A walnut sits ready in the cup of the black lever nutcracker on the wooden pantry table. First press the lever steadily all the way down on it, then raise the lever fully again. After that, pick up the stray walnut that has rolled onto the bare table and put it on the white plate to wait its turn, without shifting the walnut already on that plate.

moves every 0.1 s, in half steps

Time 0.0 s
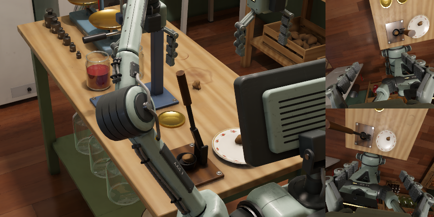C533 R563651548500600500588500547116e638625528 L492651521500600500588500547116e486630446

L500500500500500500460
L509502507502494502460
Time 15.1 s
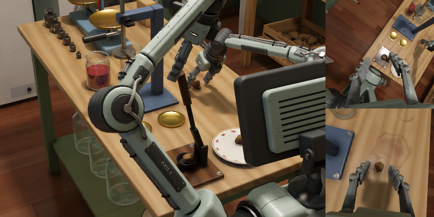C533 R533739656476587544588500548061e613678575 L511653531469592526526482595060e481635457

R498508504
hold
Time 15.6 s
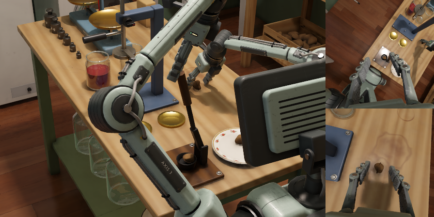C533 R533740657476587544588500548061e613679575 L511653531469592526526482595060e481635457

R500500500500502500460
R500500500500500500460
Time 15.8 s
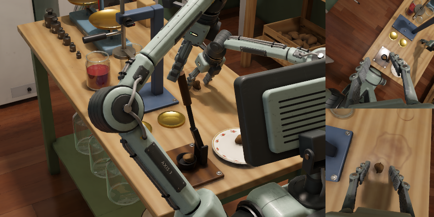C533 R533740657476587544588500547060e612679575 L511653531469592526526482595060e481635457

R500500500500500500460
R500500500500500500460
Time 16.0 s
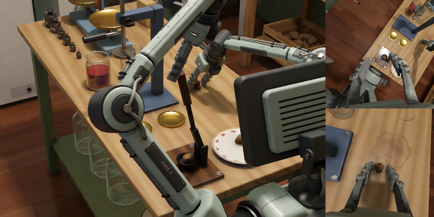C533 R533740657476587544588500547041e612679575 L511653531469592526526482595060e481635457

R500500500500500500466
hold
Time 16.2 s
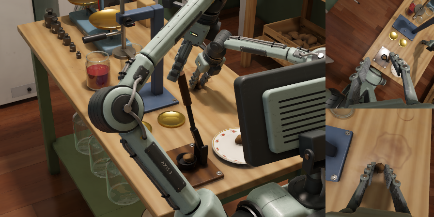C533 R533740657476587544588500547028e612679575 L511653531469592526526482595060e481635457

hold
R500490500
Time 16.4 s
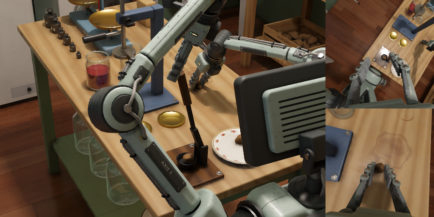C533 R533740657476587544588500547028e612679575 L511653531469592526526482595060e481635457

R500472500
R502446494e499472492
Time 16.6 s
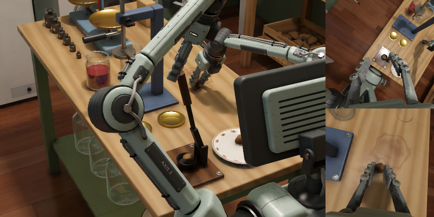C533 R533737657476586544588500547027e612678575 L511653531469592526526482595060e481635457

R503426484e505458486
R509426463e527450486
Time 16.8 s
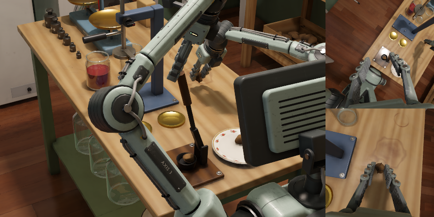C533 R534729655476586544588500547027e613673573 L511653531469592526526482595060e481635457

R521446436e555444484
R528466414e573442481
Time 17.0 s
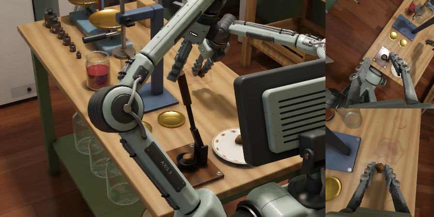C533 R536723649476586545588500547027e619667571 L511653531469592526526482595060e481635457

R531488403e577462484
R533498399e575480488
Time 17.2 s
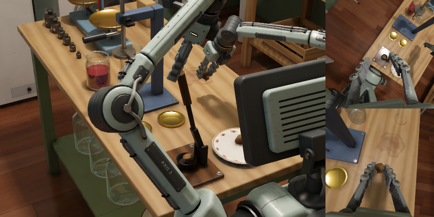C533 R539721638476586545588500547027e628662569 L511653531469592526526482595060e481635457

R533502399e567482485
R531500399e557476480
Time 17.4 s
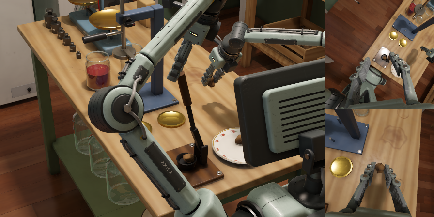C533 R542721627476586545588500547027e636660568 L511653531470592526526482595060e481635457

R531502399e551476478
R531502399e546478477
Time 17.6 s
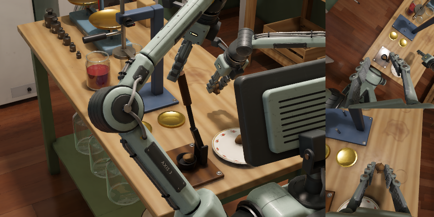C533 R545721619476586545588500547027e642657565 L511653531470592526526482595060e481635457

R533502399e544480477
R533502399e540482477
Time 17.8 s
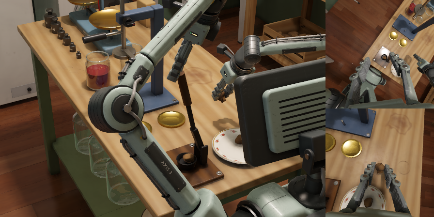C533 R549721605476586545588500547027e647654562 L511653531470592526526482595060e481635457

R531502397e534484477
R531502397e530484476
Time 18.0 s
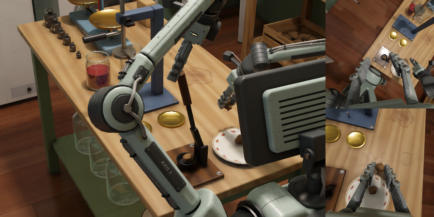C533 R553721593476586545588500547027e651652560 L511653531469592526526482595060e481635457

R531502399e528482476
R531504399e522482476
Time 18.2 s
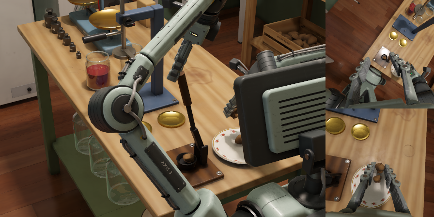C533 R556721582476586545588500547027e654650557 L511653531470592526526482595060e481635457

R531506401e518484477
R528518414e511486483
